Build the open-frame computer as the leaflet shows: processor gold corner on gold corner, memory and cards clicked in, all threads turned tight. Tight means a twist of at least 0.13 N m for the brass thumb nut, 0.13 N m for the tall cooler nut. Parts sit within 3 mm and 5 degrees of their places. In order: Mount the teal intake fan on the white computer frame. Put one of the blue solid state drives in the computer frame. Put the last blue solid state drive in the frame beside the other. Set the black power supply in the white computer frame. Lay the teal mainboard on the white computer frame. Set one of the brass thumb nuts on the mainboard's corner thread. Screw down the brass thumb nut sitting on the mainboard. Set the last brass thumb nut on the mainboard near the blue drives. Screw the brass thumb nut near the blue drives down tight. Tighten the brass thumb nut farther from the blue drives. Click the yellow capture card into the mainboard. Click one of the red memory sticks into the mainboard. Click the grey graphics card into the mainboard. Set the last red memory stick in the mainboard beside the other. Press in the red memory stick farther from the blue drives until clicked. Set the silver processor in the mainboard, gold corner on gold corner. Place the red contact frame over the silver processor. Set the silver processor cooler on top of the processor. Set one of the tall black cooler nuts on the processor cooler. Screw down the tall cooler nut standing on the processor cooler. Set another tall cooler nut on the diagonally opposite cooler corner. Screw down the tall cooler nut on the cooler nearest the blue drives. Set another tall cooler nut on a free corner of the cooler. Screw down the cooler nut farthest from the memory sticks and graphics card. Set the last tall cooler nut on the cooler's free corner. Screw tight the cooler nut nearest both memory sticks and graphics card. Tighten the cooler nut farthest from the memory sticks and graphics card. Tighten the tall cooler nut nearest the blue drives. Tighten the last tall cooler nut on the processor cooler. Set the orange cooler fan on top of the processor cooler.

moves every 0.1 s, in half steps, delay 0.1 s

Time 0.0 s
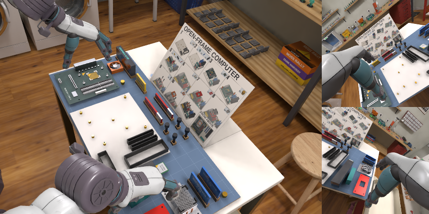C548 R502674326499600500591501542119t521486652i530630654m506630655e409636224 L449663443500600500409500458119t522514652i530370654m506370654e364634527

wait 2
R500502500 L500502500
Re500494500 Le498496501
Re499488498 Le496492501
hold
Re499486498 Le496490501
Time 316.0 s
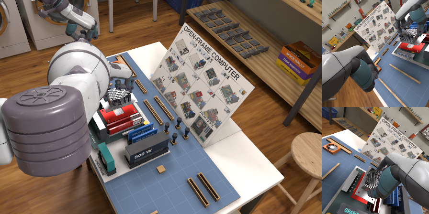C548 R475698438501600498586501551047t523513653i521604655m509556578e464593319 L436686492499600500400499491000t530446600i526440654m508446593e313590537

R502542499e504530505
R499518498502500499500e501514504
R498506499
hold
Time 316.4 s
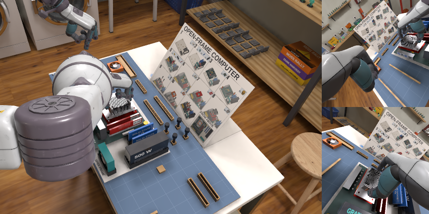C548 R475706438501600499585500552047t523513653i521604655m509556578e465600321 L436686492499600500400499491000t530446600i526440654m508446593e313590537

hold
R502500499
hold
hold
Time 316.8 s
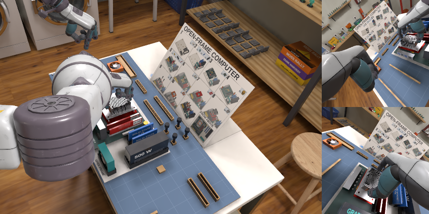C548 R475707438501600499586500552047t523513653i521604655m509556578e465600321 L436686492499600500400499491000t530446600i526440654m508446593e313590537

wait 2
R499504498499498498500
R499508498
R499510498501498498500
R499508498
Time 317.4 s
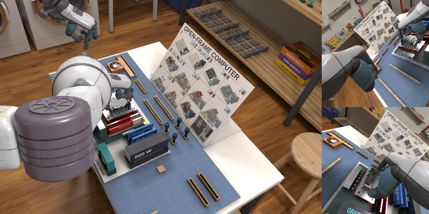C548 R475708438502600499585499553047t523513653i521604655m509556578e465601320 L436686492499600500400499491000t530446600i526440654m508446593e313590537

R499510498
R500508500
R500510500
R500510500
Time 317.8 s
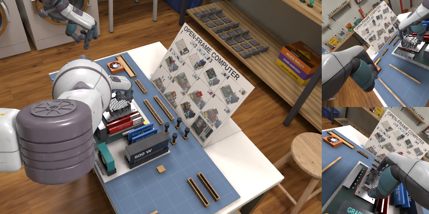C548 R475710437502600499585499553047t523513653i521604655m509556578e465602320 L436686492499600500400499491000t530446600i526440654m508446593e313590537

R500508500
R500504500
hold
Rt502540492
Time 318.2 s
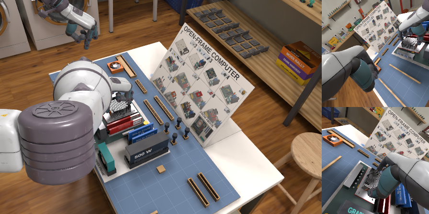C548 R475711437502600499585499553047t523513653i521604655m509556578e465603321 L436686492499600500400499491000t530446600i526440654m508446593e313590537

hold
hold
R500498500500500500500
hold
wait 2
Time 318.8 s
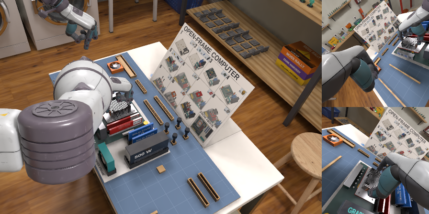C548 R475711437501600499585500553047t522513653i521604655m509556578e465603321 L436686492499600500400499491000t530446600i526440654m508446593e313590537

R500500500t501525497i503475497
Rt500504500i500496500
Rt500499500i500501500
hold
Rt500499500
Ri500501500
Rt500497500i500503500
Rt500491500i500508500m500499506
Rt499490500i500509500m500499507
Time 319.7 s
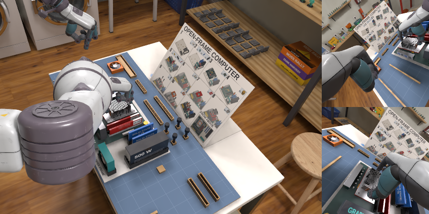C548 R475711437502600499585499553053t522509654i521609655m509556578e465603321 L436686492499600500400499491000t530446600i526440654m508446593e313590537

Rt499494500i500505500m500500507
Rt499499500i501500500m500500507
Rm500500507
Rt500501500i500498500m500499506
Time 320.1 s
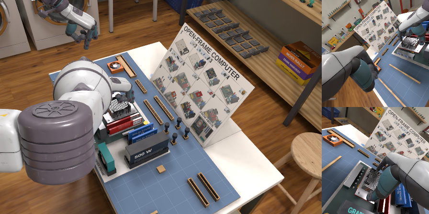C548 R475711437502600499585499553063t521501654i521615655m509555587e465603321 L436686492499600500400499491000t530446600i526440654m508446593e313590537

hold
Rt500501500
Ri500498500 L499500502
R500494500t500504500i500495500 L495500510e487512504
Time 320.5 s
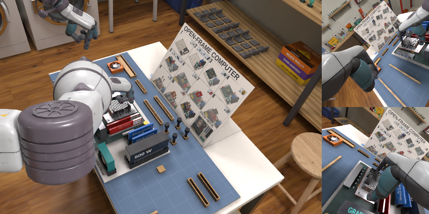C548 R475711437502600499585499553061t521503654i521613655m509554593e465603321 L436686492499600500400499491000t530446600i526440654m508446593e313590537

R500486500t500508500i500492500 L486500523e469528509
R500472500t500510500i500490500 L474500541e446540509
R504460499500502500500t500510500i500489500 L466500556e435542513
R510462493500506500500t500510500i500489500 L462504561e431546508
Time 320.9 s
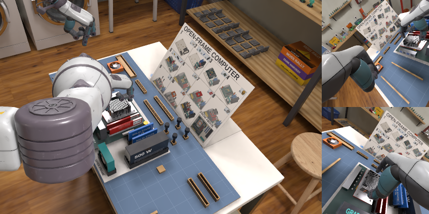C548 R475707437501600499585500552045t521512654i521602655m509554593e465601320 L431687500499600500400499491000t530446600i526440654m508446593e303598539

R529454492502508499500t500509500i501489500 L470494555502500499500e438538503
R541474484501512502500t500509500i501489500 L476502538
R556484477498518501500t500509500i501489500 L488502522
R571490471498524501500t500510500i500495500
